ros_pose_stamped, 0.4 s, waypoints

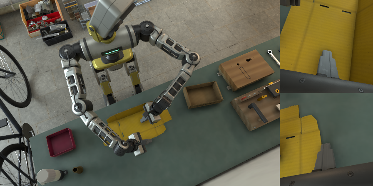R 594 36 16, -2 71 -71, 100 3 1, 0. L 469 42 18, 4 -58 -81, -100 -4 -2, 0. Base. Camera 740 -31 1081, -38 10 -92, 33 94 -4
right_pose: {position: {x: 0.5936, y: 0.0360, z: 0.0156}, orientation: {x: -0.641, y: -0.664, z: -0.269, w: 0.273}}
right_gripper: {position: 0.0000}
left_pose: {position: {x: 0.4694, y: 0.0418, z: 0.0181}, orientation: {x: 0.685, y: -0.661, z: 0.227, w: 0.206}}
left_gripper: {position: 0.0000}
base: {forward: 0.0000, left: 0.0000, turn_left: 0.000}

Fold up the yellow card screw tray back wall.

right_pose: {position: {x: 0.5822, y: 0.0366, z: 0.0190}, orientation: {x: -0.642, y: -0.665, z: -0.267, w: 0.275}}
right_gripper: {position: 0.0004}
left_pose: {position: {x: 0.4663, y: 0.0416, z: 0.0074}, orientation: {x: 0.687, y: -0.662, z: 0.216, w: 0.207}}
base: {forward: -0.0001, left: 0.0000, turn_left: 0.000}
